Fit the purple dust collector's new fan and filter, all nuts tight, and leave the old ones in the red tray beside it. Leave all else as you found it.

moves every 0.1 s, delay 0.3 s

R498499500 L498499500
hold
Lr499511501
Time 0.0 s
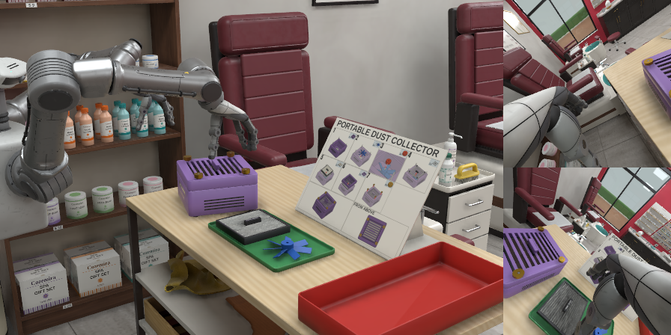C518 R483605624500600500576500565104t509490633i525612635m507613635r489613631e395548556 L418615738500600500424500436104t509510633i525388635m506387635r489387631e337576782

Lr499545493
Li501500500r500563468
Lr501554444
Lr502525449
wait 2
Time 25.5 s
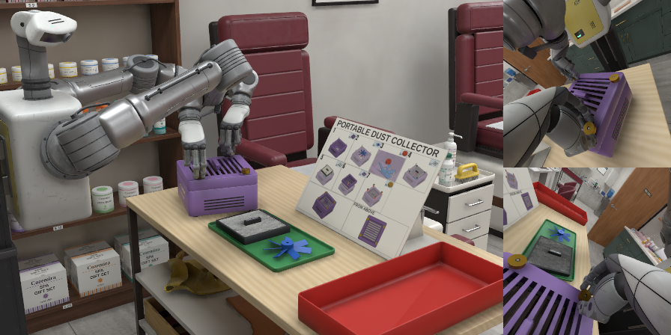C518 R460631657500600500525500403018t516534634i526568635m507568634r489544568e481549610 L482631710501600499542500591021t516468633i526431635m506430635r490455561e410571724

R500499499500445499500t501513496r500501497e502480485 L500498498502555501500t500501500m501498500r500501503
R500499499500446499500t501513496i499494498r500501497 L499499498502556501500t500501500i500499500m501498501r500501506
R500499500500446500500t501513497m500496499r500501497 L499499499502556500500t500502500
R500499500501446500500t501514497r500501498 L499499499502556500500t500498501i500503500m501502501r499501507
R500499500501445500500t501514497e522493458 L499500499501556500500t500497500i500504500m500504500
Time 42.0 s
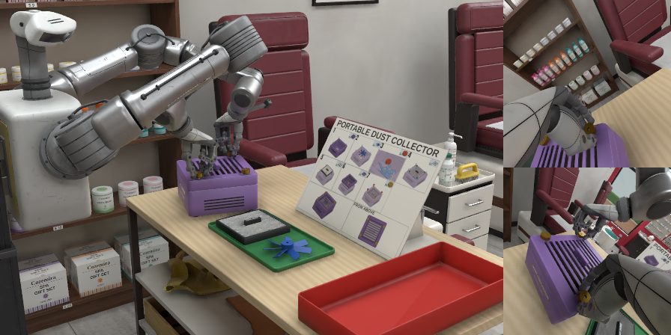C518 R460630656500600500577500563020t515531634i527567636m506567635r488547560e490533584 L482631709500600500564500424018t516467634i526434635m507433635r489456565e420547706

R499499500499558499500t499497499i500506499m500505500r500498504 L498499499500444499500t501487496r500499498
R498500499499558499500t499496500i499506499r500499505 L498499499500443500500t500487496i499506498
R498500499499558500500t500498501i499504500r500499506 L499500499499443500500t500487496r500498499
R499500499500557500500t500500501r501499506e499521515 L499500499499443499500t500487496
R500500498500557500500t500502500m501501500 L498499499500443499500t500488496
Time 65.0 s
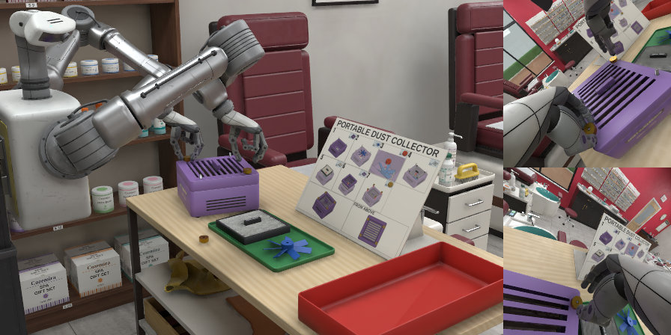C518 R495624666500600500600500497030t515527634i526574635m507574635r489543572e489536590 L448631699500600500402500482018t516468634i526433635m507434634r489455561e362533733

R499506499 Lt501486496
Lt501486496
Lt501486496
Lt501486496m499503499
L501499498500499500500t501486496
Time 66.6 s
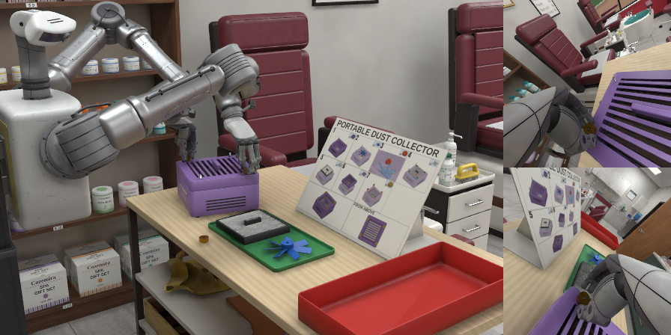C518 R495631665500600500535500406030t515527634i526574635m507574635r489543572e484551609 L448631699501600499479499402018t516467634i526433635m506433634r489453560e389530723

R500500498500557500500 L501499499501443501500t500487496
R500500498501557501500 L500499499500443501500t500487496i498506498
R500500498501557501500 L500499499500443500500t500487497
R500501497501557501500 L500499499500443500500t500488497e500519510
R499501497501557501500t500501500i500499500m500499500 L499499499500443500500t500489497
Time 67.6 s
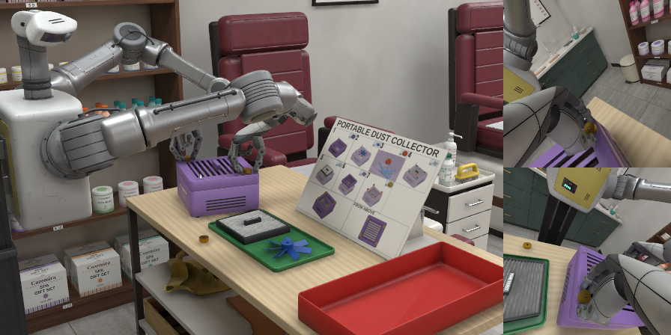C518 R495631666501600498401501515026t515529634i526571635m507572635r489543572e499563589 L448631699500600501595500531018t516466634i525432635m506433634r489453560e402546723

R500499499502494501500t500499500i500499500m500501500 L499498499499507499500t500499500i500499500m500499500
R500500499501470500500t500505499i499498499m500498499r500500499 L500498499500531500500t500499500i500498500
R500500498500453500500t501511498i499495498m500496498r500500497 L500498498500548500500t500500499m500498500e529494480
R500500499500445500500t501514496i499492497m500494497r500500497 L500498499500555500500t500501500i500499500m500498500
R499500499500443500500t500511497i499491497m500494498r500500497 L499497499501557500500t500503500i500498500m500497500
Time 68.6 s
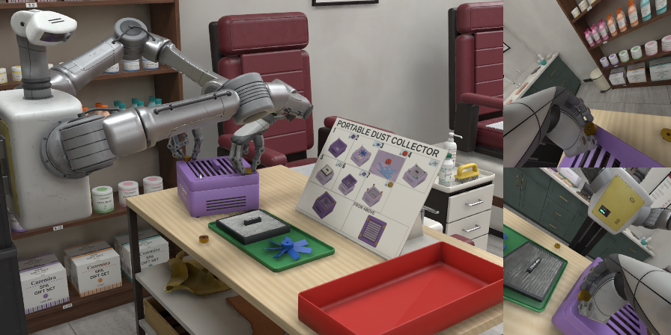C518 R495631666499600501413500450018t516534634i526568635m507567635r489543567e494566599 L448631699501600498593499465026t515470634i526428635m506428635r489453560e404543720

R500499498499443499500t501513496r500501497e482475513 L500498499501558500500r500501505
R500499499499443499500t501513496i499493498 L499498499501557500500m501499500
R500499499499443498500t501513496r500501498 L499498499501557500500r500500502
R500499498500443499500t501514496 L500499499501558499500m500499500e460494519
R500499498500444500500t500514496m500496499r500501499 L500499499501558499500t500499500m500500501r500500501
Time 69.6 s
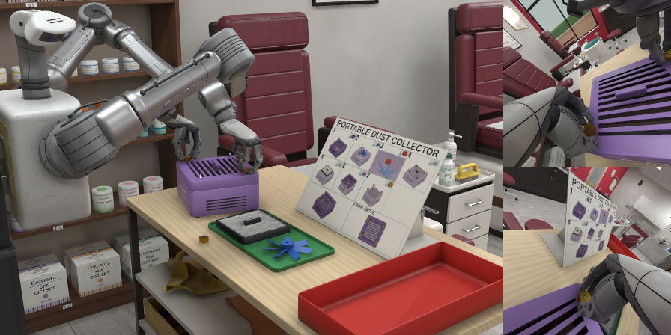C518 R495631666500600500587500451018t516533634i526566635m507566635r489546560e483542604 L448631698499600500423499437025t515470634i526429635m507428635r489456571e377531728

R500498498501507500500t500499500i500500499m500500499 L501499500500494499500t500501500i500499500m500501500
R501498498500531501500i500500499m500501500e491508522 L500499499500470500500t500494498i500501499m500502499r500500499e526496493
R501498498500548500500t500499500i500501500 L500499499500453500500t501488497i499503499m500506498r500500497
R500498499500556500500m500502501 L501499499501445500500t501486496i499506498m499507497e556494481
R500499499500557500500t500499500i500503501m500503500 L501499499501444500500t501488497r500500497
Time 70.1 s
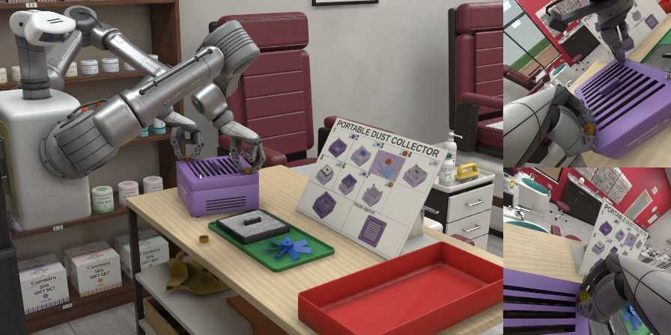C518 R495631666500600500598500481020t515531634i526567635m507567634r489547560e486537596 L448631699499600500406499465022t515470634i526432635m507431635r489456571e364534733

R500500499500557500500t500497499i500504500m500504499 L501498498502443501500t501487497r500500497e556500475
R499500499500557500500m500503500 L500499498502443501500t501487497r500500497
R499500499500557500500 L500499499501443501500t501487497r500500497
R499500498500557500500t500500501i500502500m500502500r500498505 L500499499501443501500t500488497r500499497e534514487
R499500498500557500500m500502500 L500499499501444501500t500488497r500499497
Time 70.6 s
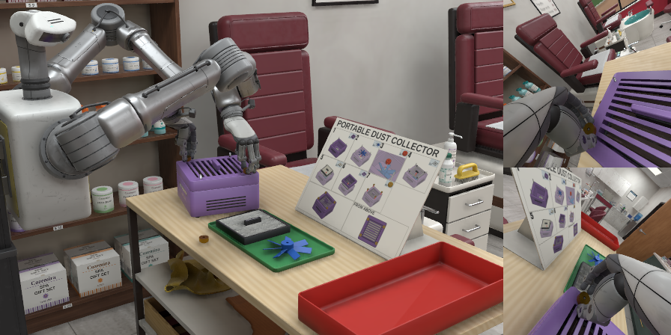C518 R495630666500600500536500407027t515528634i526571635m507571634r489547560e482548610 L448631699501600499480499402017t516467634i526433634m506433635r489456567e388532724

R500499498501557501500r500499506 L500499499500444501500t500488496r500499497
R500500498501558501500r500499506 L500499499500443501500t500488496e513519501
R499500498501558501500r500499505 L500499499500443501500t500488496r500499498
R499500498501557501500r500499504e525506463 L500499499500443500500t500489497
R499499498501557501500t500502500i499499500 L499499499500444500500t499489497i499506498r500498499
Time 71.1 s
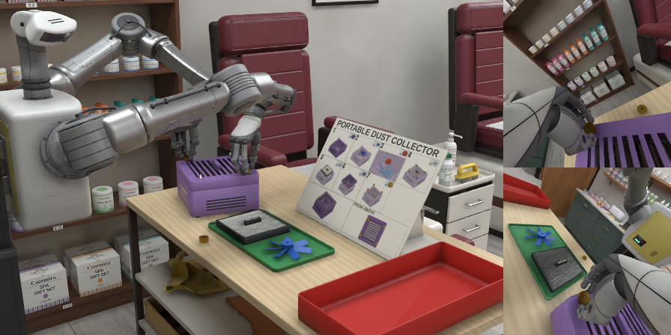C518 R495630666501600500438500422030t515528634i526573635m507574635r489545566e487563610 L448631699501600500574499433017t516466634i526433635m506433635r489455562e403539718

R499499498501558501500t501505500i499496500m500496500 L499499499499444500500t499489497
R500499498501557501500t501505500i500496500 L499499499499444500500t499489497e481512518
R500499498501551502500t501505500i500496500m500496500 L499499498499450499500t499489497
R499498498502541502500t501504500i500496500m500496500 L499499498500461499500t499491498i499505499m501504499
R499498498502518501500t500499500i500495500m500496500 L499498499499483500500t500496499i499502500m500501500
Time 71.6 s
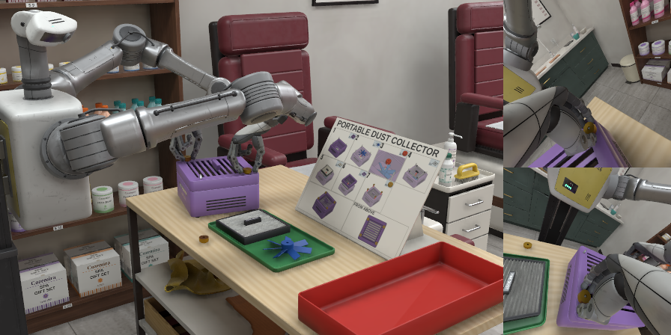C518 R495631666502600499401502515025t515531634i525571635m507572635r489544571e499564588 L448631699500600500595500531017t516466633i526432635m506433634r489453560e401547724

R500498498502494501500t500503499i500499500m500499500 L500498499499507500500t500499500i500499500m500499500
R501500499501470501500t501509497i499498499m500497498r500500498 L500498499500531499500t500500499
R500500499500453500500t501515496i499496498m499495497r500500497 L500498498500548500500i500499500m500499500e528495481
R499499499500446500500t501514496i499494498m499494497r500500497 L500498498500556500500t500501500i500499500m500498500
R499499500499444499500t501512497i499493498m500493498r500500497 L499498499501558500500t500502500i500497500m500497500
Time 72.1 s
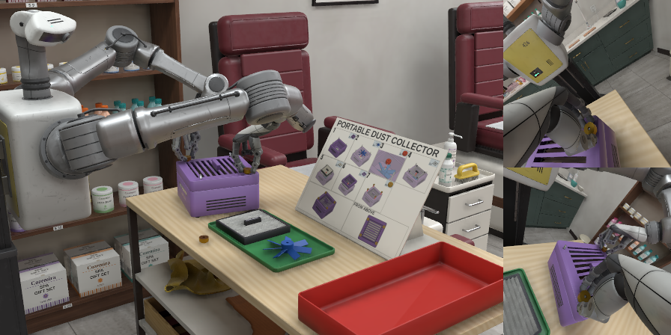C518 R495631665500600500411500546020t516533634i526568636m507570636r489544571e503561574 L448631699500600500580500561019t516467634i526431635m506432635r489453560e394549729

R498499500499443499500t500512497r500500497e470505557 L498498500501558500500m500497499e516486482
R497499499499443499500t500511497r500500497 L499498499501558501500m500498500
R498499499499443499500t500512496i499494498m500493497r500500497 L500498499502558501500t500502500m500498500r500502504
R498499499499443498500t501513496r500501497 L500498499502558500500m500498501r500503507
R498499498499443498500t501514496i499496499r500501497 L499497499501558500500t500502501i499499501r500503507e488483498
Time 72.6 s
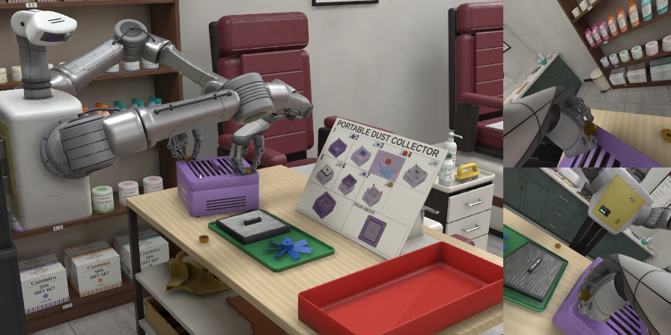C518 R495631666499600501414500450018t516534634i525567635m507569635r489544566e494566599 L448631699501600499594499465025t515469634i526428635m506429634r489453560e404544721

R498498498499443498500t500514496m500495498 L499497499501558500500m501499501r500501506
R499498498499443499500t500514496r500501498 L500498499501558500500r500500504
R499499498499443499500t500514496e491469497 L500498499501558500500r500500503e468490514
R499499498500443499500t500514496r499501499 L500498498501557499500
R500498497500443499500t500514496 L499498498501557499500t500498500i500503500m500502500
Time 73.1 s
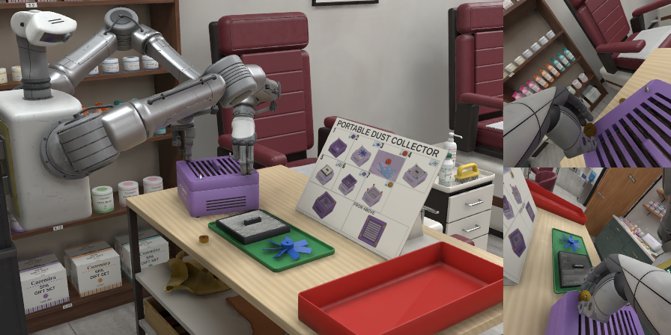C518 R495631666499600501500501400018t516534634i525567635m507568634r489545562e484558612 L448631699500600499516499401029t515472634i525427636m507427635r489456569e399535719

R500499497500443499500t500514496r500501499 L500499499501558499500t501494500i500507500m500505500e446504523
R500499497500444499500t500514496 L500499499501557499500m500506500
R500499497500450500500t500514496 L500499499500551499500t501495500i500506500m500506500
R501499497500459500500t500514496 L500499499500542499500t500498499i500503499m500501499
R501499497500475500500t500514496m499495498 L500499500500525499500t500493498i500504498m500504498r500500499e480504505
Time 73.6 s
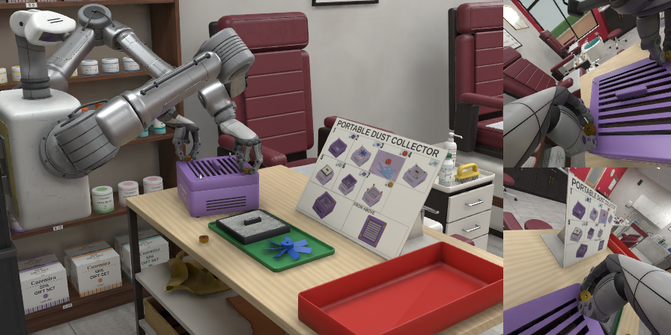C518 R495631666500600500587500450018t516534634i525567635m507568635r489546560e483542605 L448631698499600499423499437022t515469635i525431636m507430636r489456571e377532729

Rt500514496 L500499500500510499500t501487496i499506498m499506497r500500497
Rt500514496 Lt501486496i499507498m499507497
R501499497501500500500t500514496 Lt501485496m499507497r500500497
Rt500514496 Lt501486496r500500497
R501499497501501500500t500511497i500496499m500496499 L501498500501499500500t501486496r500500497
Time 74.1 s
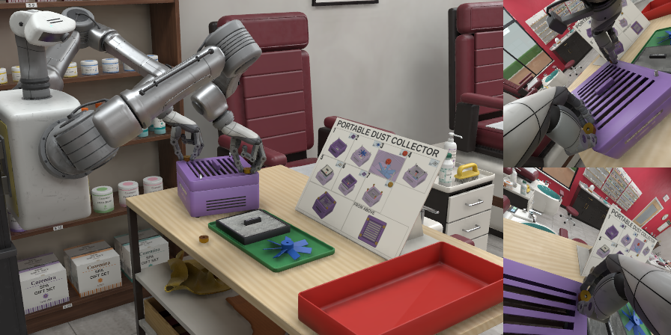C518 R495631666500600499600500498018t516534634i525567635m506568635r489547560e487537594 L448631698500600499402500482017t516467634i526434635m507432635r489456569e361535734

R501499497500508500500t500504499i500499499m500498499 L501499500501493500500t501486496r500500497
R501498497500517500500t500499500i500501500m500501500 L500499500501485500500t501486496r500499497
R501498498500532500500e490508523 L500499500501469500500t501488497i499505499m500506498r500499497
R501498498500547500500m500501500 L501499500501453500500t501486496i499506498r500499497e546493486
R500498499500555500500t500501500i500501500m500502500 L501499500501445500500t500488497i499505498r500499498
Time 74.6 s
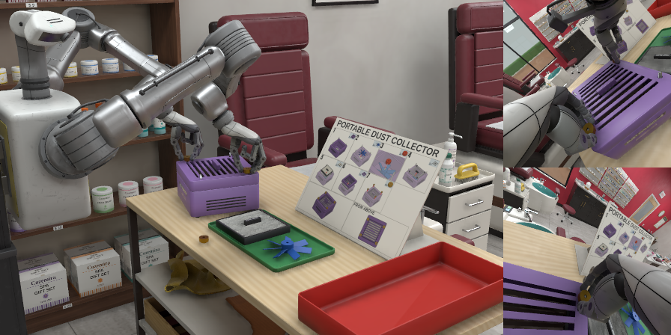C518 R495631666500600500600500490019t516533634i526567635m506568635r489547560e487537594 L448631698500600499403500474017t516467634i526435635m506432635r489456564e362535734

R500499499500557500500t500499499i500503500m500503500 L501499499502443501500t500486496i499506498e560496477
R501500500500557499500t500498499i500504500m500503500 L500499499502443501500t501485495m500507497r500498499
R500500499499557500500 L500499499501443501500t501485495e549505478
R499500498500557500500e501531514 L499499499501443501500t501485495
R499500498500556500500i500501500r500498504e502525508 L499498499501444502500t500486496
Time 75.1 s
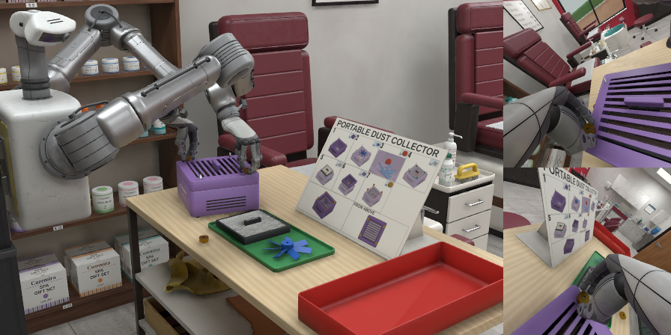C518 R495630666500600500554501416025t515530634i525570635m506571635r489547560e482545607 L448631698501600499460499409017t516467634i526435635m507432635r489455561e383532727

R499499499500556500500i500501500m500501500r500499505 L499499499500444502500t500486496
R499499499501557500500i500501500r500499506 L499499499500444501500t500486496
R500500498501557500500i500501500r500499506 L499499498500444500500t500486496
R500499497501557501500r500499505 L499499498500444500500t500486496e507519505
R499499497501557501500r500499505 L499499498500444500500t500486496
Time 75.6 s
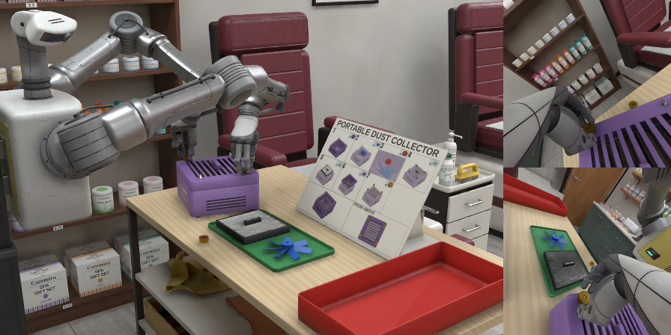C518 R495630666500600500455500411028t515528634i525573635m506573635r489545564e484559612 L448631699500600500559500420017t516466634i526435635m507432635r489453560e402538719

R499500497501558501500i500499500r500499503 L499499498500444500500t500486496
R500500498501557501500t500503501i500496501m500496501 L499499498499444500500t500487496
R500499498501556501500t501506501i500496500 L499499498499445499500t500487496e482512517
R499499498502551501500t500503500i500495500m500496500 L500499498500451499500t500487496
R499498497502541501500t501505500i500494500m500494500 L500499497500461500500t500489497i498506498m500506498
